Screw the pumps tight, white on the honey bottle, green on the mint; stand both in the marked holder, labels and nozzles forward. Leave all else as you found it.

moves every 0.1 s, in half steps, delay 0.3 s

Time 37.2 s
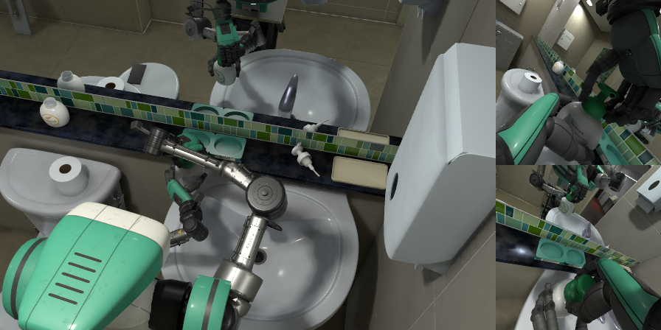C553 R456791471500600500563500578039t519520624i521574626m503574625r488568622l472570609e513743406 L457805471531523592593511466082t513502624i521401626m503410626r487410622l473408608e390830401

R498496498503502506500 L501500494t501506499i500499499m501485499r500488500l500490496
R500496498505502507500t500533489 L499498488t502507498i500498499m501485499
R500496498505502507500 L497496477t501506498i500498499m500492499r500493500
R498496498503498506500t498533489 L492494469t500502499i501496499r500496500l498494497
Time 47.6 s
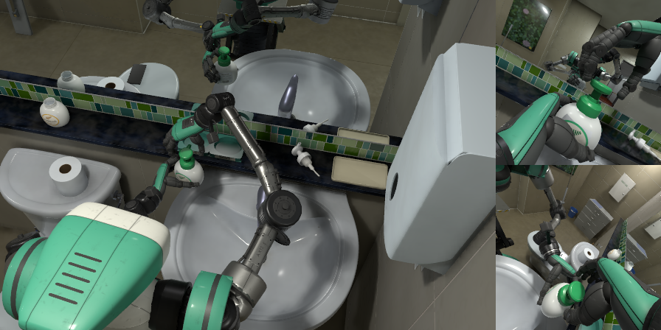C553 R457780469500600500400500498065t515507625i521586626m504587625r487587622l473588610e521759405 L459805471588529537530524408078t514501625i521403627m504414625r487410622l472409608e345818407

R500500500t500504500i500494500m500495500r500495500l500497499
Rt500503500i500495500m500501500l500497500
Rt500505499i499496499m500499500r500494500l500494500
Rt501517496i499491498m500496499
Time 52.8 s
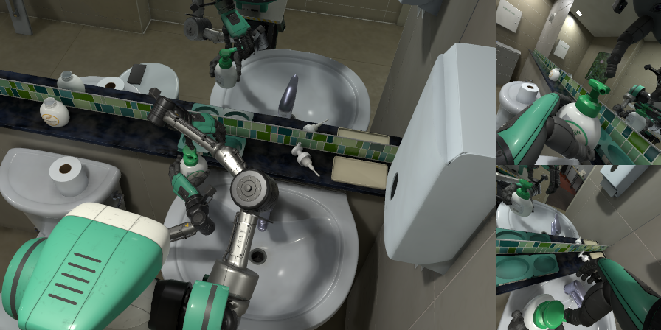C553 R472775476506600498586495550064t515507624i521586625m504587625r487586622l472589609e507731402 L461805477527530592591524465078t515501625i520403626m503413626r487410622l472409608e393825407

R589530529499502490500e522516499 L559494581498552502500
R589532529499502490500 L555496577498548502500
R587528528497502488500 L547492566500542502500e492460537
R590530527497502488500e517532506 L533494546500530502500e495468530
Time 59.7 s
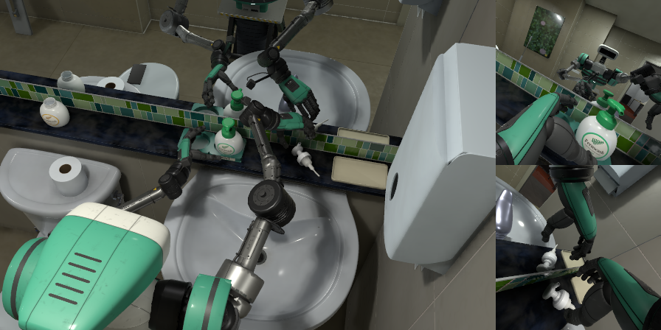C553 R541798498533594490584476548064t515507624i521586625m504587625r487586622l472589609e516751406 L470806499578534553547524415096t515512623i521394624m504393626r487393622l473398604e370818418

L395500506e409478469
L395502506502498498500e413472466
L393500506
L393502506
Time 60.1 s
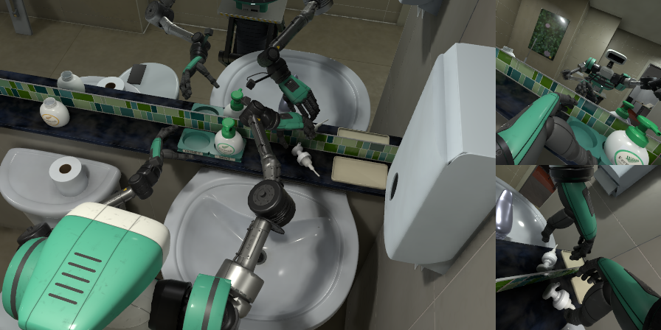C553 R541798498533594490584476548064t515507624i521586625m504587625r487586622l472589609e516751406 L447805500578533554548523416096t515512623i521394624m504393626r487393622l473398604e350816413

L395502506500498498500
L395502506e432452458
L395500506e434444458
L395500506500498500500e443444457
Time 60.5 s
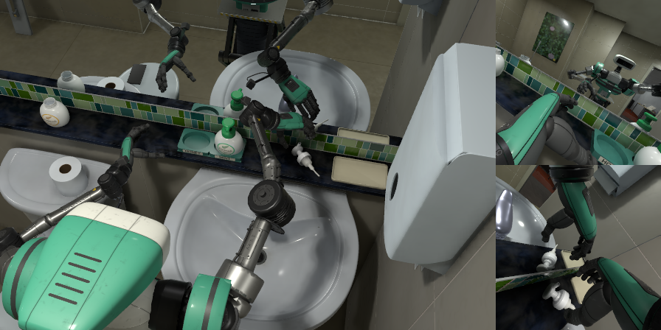C553 R541798498533594490584476548064t515507624i521586625m504587625r487586622l472589609e516751406 L424806501577532555549524416096t515512623i521394624m504393626r487393622l473398604e331809404

L395502506500498498500e455454454
L394500508e468474450
L395502506e478492449
L395504506502498500500e484504448
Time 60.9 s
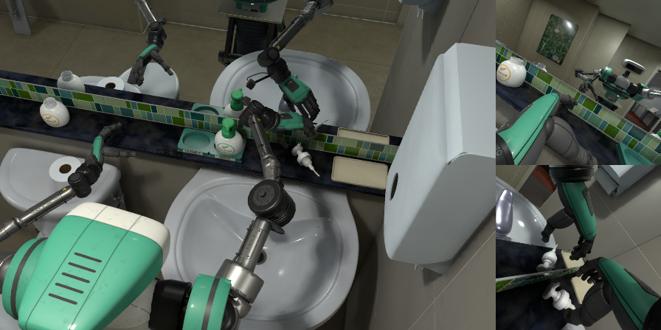C553 R541798498533594490584476548064t515507624i521586625m504587625r487586622l472589609e516751406 L400806503577531556551523417096t515512623i521394624m504393626r487393622l473398603e317798395

L393502506502496498500e489504456
L392500508
L394500508
L395500506502498498500
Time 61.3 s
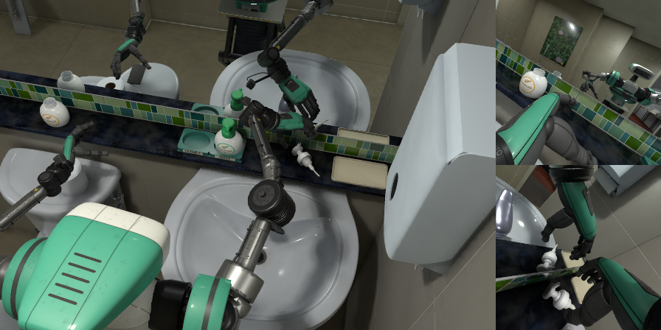C553 R541798498533594490584476548064t515507624i521586625m504587625r487586622l472589609e516751406 L377807504577530556551524417096t515512623i521394624m504393626r487393622l473398603e311794384

L396502510l499498499
L401502521500498500500
L411500538500496500500
L423502555
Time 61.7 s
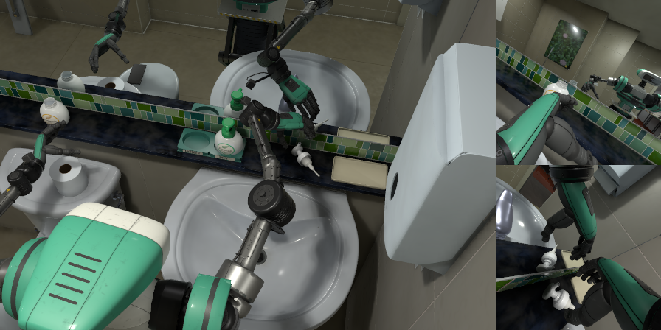C553 R541798498533594490584476548064t515507624i521586625m504587625r487586622l472589609e516751406 L353807506576529558553524418096t515512623i521394624m504393626r487393622l473398603e309793377

L432502565500498498500
L436500565
L443500558500496500500
L458500545
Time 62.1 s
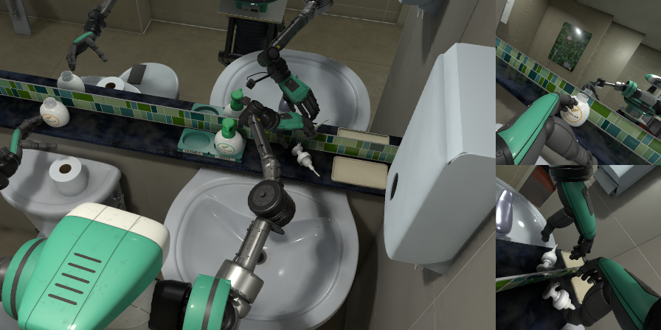C553 R541798498533594490584476548064t515507624i521586625m504587625r487586622l472589609e516751406 L334808514576528559554523419096t515512623i521394624m504393626r487393622l472396602e309791383

L474500531
L490500515
hold
L500500500
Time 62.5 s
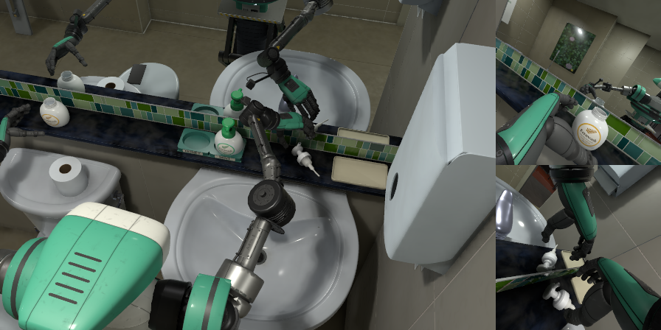C553 R541798499533594490584476548064t515507624i521586625m504587625r487586622l472589609e516751406 L322808526576527559555523420096t515512623i521394624m504393626r487393622l472396602e315791397

hold
hold
hold
L500498500
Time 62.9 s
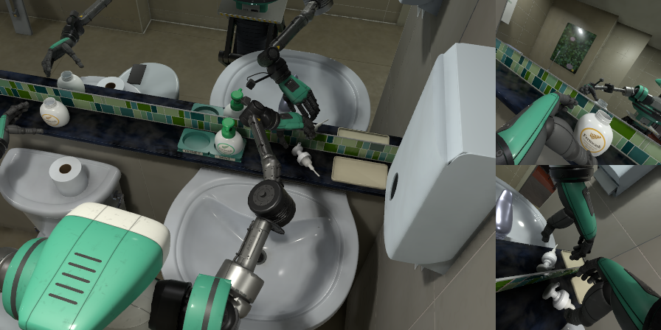C553 R541798498533594490584476548064t515507624i521586625m504587625r487586622l472589609e516751406 L320808528575528560555523420096t515512623i521394624m504393626r487393622l472396602e316791399

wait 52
R504514498 L511504509
R508532497502498502500 L523512523
R515550496 L540518535
R519562496 L549518542
R521562496e508522499 L550518540
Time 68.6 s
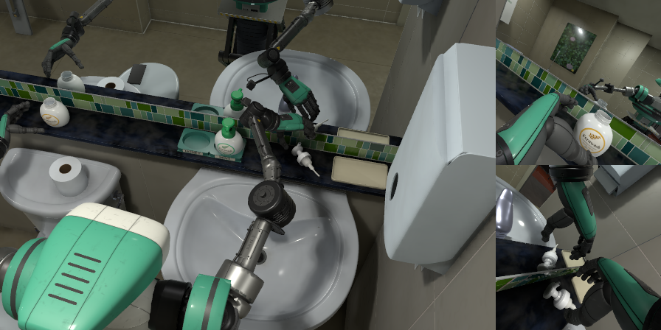C553 R542800498533594490584476548064t515507624i521586625m504587625r487586622l472589609e517751406 L322809530575528560555523420096t515512623i521394624m504393626r487393622l472396602e317792400

R519552496502500500500e508516499 L542516535502500500500e538520533
R511534495 L529512524e533514524
R506516497 L517500512
L508506503
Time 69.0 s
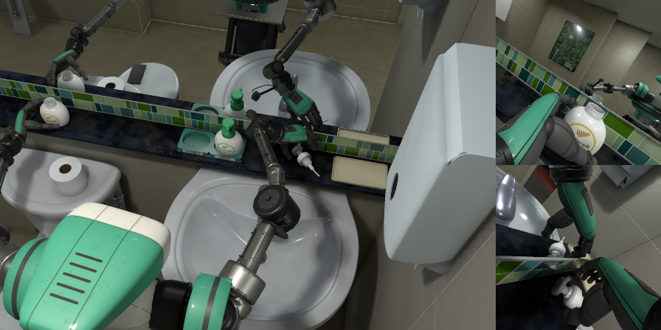C553 R546813498532594491584476548064t515507624i521586625m504587625r487586622l472589609e520756406 L332813538575528560555523420096t515512623i521394624m504393626r487393622l472396602e323795407

hold
hold
hold
hold
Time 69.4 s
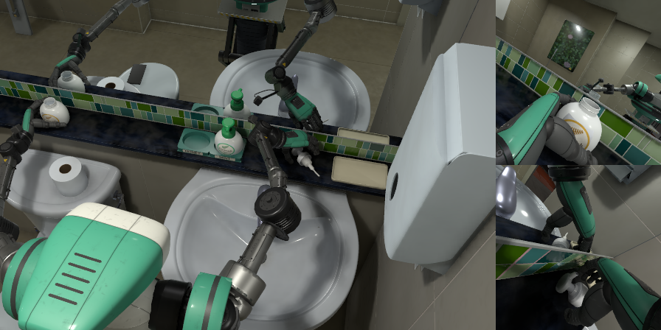C553 R547817497532594492584476548064t515507624i521586625m504587625r487586622l472589609e520758405 L335814541575527560555524420096t515512623i521394624m504393626r487393622l472396602e328797411

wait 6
R500500500500498500500 L502500500498500498500t500493502i500506502m500502500r500502500l500502501
R500502500 L504500502t500490502i500510502m500505500r500505500l500503502
Lt500491501i500507501
L502502500i501500500m500504500r500504500
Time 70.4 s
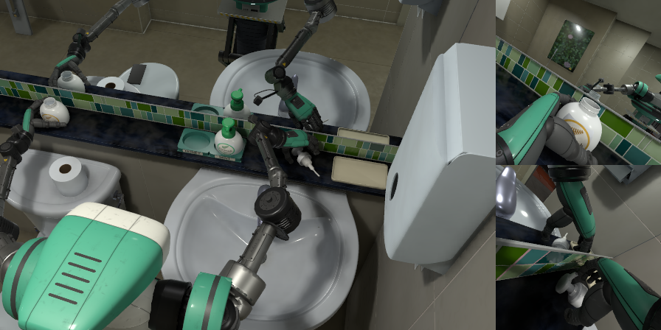C553 R547817497532594492584476548064t515507624i521586625m504587625r487586622l472589609e521758405 L335814541575527560555524420096t515512623i521394624m504393626r487393622l472396602e328797411

Lt500502500i500497500m500504500r500504500l500503502
Lm500504500
Lm500504500r500504500l500503502
Lm500504500r500504500l500502501
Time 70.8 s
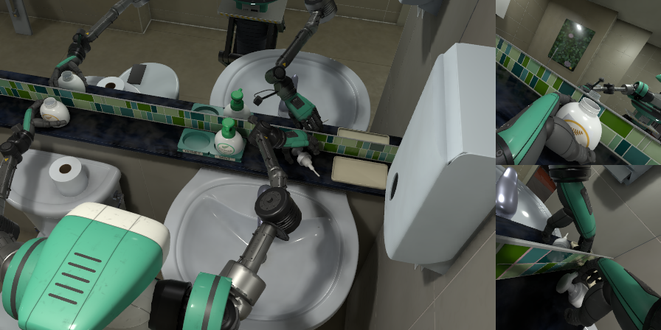C553 R547817497532594492584476549064t515507624i521586625m504587625r487586622l472589609e521758405 L336814541576527560555523420088t515503624i521402625m504398626r487398622l472399604e329797412

Li500501500m500504500r500504500l500503501
Rt502511500i500489500m500490500r500509500l500507497 Lm500504500r500504500l500505502
Rt503522501i501493502m499492502 Lm500505500r500504500l500505502
Rt502522501i501493502m499492502 Lt500501500m499505500r500504500l500506501
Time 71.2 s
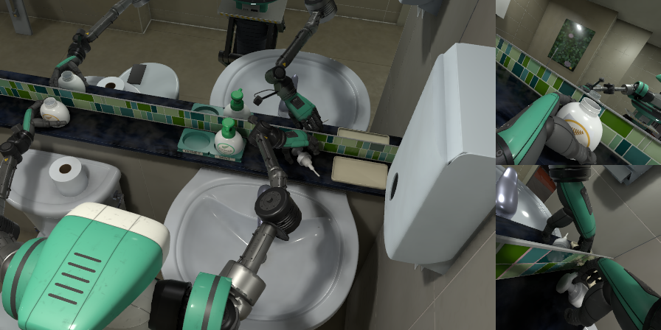C553 R547817497532594492584476549064t515507624i521586625m504587625r487586622l472589609e521758405 L336814541576527560555523420090t515506625i521398625m504403626r487403622l472403606e329797412

Rt502516500i500493501m499491501 Lm499505500r500504500l500505501
Ri500489499m500490499 Lm500505500r500504500l500503500
Rt501511497i499489499m501488498 Lt500501500m500505500r500504500l499496499
Rt500513497i499490499 Lm500501500r500504500l499493498
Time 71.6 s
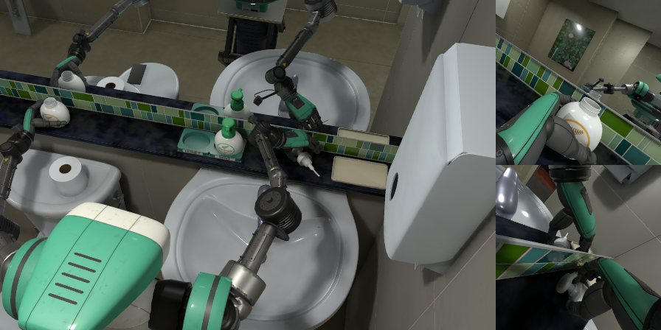C553 R547817497532594492584476549039t517525625i522579627m504579627r487595622l473592608e521758405 L336814541576527560555523420087t515506625i521399625m504409626r488408622l473411609e329797412

Rt499515496i499492499 Lt500489502i500506501m500502499r500499500l499494498
Rt498515496i500493499 Lt500474503i499513502m500505499
Rt497515495i500491498 Lt501461501i499520502m500510498l499500500
Rt496515495i500489497 Lm500513499
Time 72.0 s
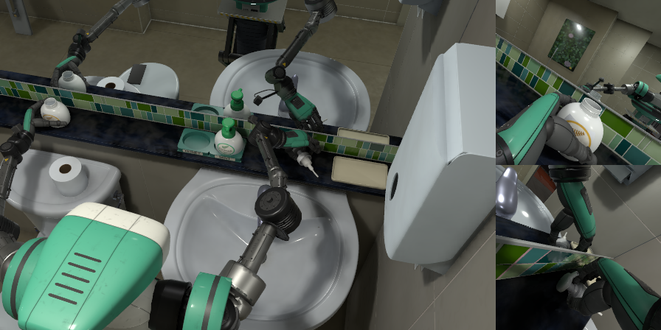C553 R547817497532594492584476549025t519530625i521566626m503575628r487595622l473592608e521758405 L336814541576527560555523420088t515509624i521399625m504413626r488413622l473413610e329797412

Lt501466499i500516501m501514498r500501500
Lm501514498
R500498498 Lm501514498
R500496498 Li500513501
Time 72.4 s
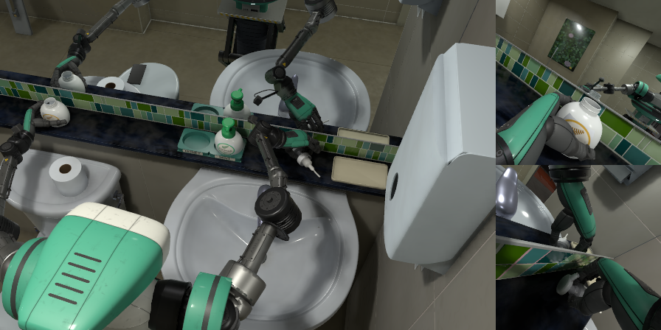C553 R547817497532594492584476549023t517531625i521563626m504575628r487595622l473593608e521758405 L336814541576527560555523420076t515500626i521407626m503412625r488411622l473414610e329797412

R500490496 L500496498
R499482494 L500492498
R497474492 L500486496
R497468490 L505478491
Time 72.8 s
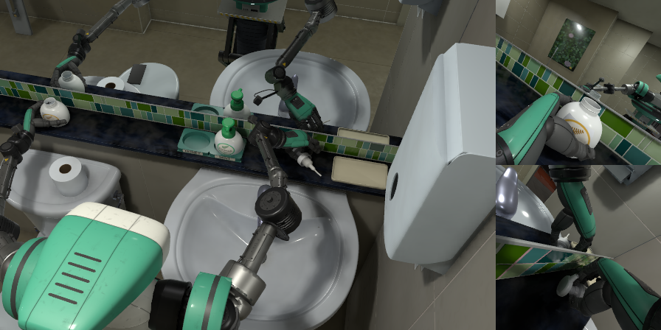C553 R547817497532594492584476549023t516531625i522562626m504575628r487595622l473593608e521758405 L336814541576527560555523420074t515499626i521409626m504413625r488412622l473414610e329797412

R493462487502500502500 L510472485
R486458484503498506500 L523470477500502500500
R476454483509498509500 L542472469500504500500
R466456480514496514500 L561480461502506500500e466484464
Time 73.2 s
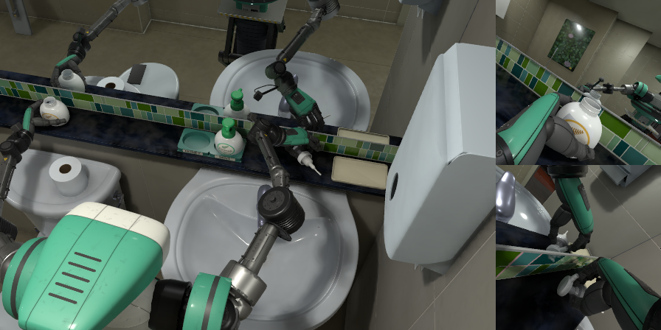C553 R546813496532594492584476549021t515531624i522560625m504575628r487595622l473593608e523755404 L336813541576527560555523420074t514499626i521409626m504413625r488412622l473413610e327796410

R456456479518494520500 L574486454500506500500
R446456478521494525500e538470454 L584494449500506502500
R439458475525494527500e538476454 L591494448500508500500
R435458474527494529500e538484454 L593496448500508500500
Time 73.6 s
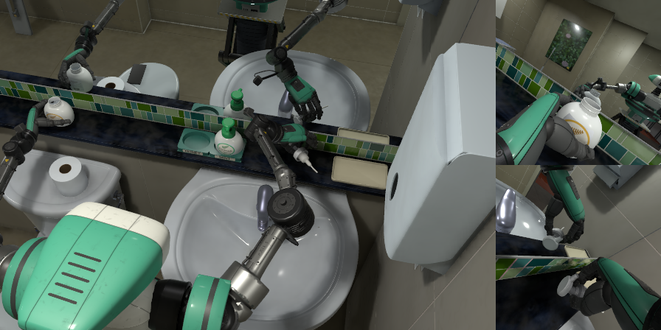C553 R541803492526597499584478549021t515531624i522560625m504575628r487595622l473593608e529749398 L345807534577527558553523419074t514499626i521409626m504413625r488412622l473413610e319793403

R432458476527492531500 L591494448500508500500
R432460476527492531500 L593498448500508500500
R432460476527492529500 L593496448500508500500
R434458476527494529500 L593496448500508500500
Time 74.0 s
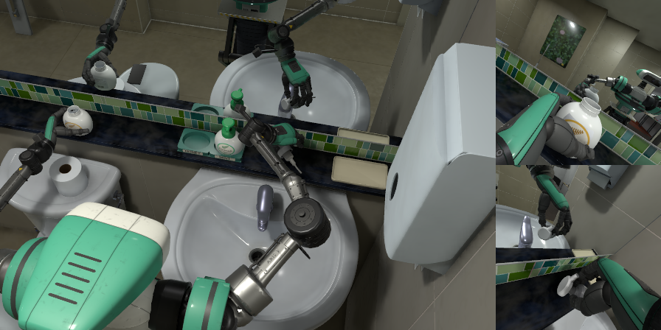C553 R527794488506598518586485550021t515531624i522560625m504575628r487595622l473593608e537744388 L364806523579527555550523416074t514499626i521409626m504413625r488412622l473413610e315793396

R434460476527494531500e522500464 L591496448500508500500
R432462476529492532500 L591496448500508500500
R432460476529492530500 L589498448500508500500t503468499
R432462476527492529500 L591496448500508500500
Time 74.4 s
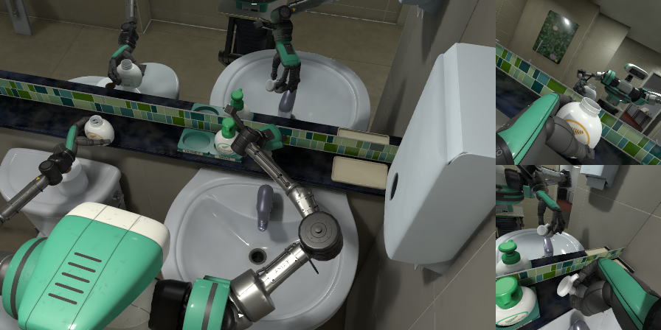C553 R511785484483591538585494552021t515531624i522560625m504575628r487595622l473593608e544744379 L384806512582528550545523414074t514499626i521409626m504413625r488412622l473413610e315795393

R432462478527492529500 L590496450500508500500
R432462478527492529500 L590496450500508500500
R432464478529492530500 L591498448500508500500
R432464478529492530500e505506495 L591498448500506500500e534536516
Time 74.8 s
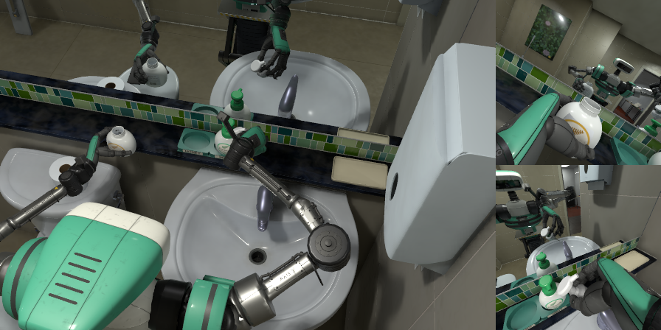C553 R495775479462575554582501557021t515531624i522560625m504575628r487595622l473594608e548745373 L404805500584528546541523412074t515499626i521409626m504413625r488412622l473413610e317799393

R432464478527492529500e500504500 L591496448500506500500e538536519
R434466478525492527500e499506508 L591496448500508500500e544538519
R436472480523494525500e496510516 L589498448500508500500e550540518
R442480483520494520500e493516523 L588496450502508500500e554538516
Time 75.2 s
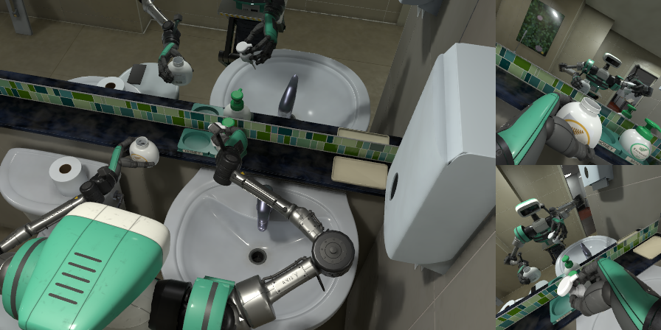C553 R480767475444551565578506562021t514531624i522560625m504575628r487595622l473594607e549748371 L424805489587528542536523410074t515500626i521409626m504413625r488412622l473413610e324807396

R447488486514496516500e493528529 L582498453500506500500e554536516
R457494487511498511500e491532529 L569496460500506500500e549528514
R465502490507498507500e491528527 L554498468e539522509
R475504491e494520519 L535496478500502500500
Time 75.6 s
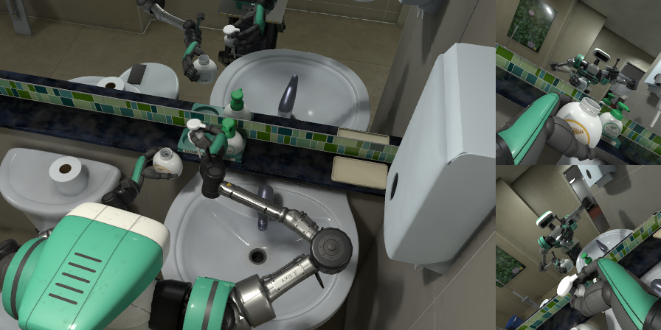C553 R465760471433529569573509567021t514531624i522560625m504575628r487595622l473594607e548750374 L444805477589528537531523408074t515500626i521409626m504413625r488412622l473413610e335816400

R481506492e494518513 L520498486500502500500
R489504495e495516511 L509498495
R492504499e497510508
Re495504505
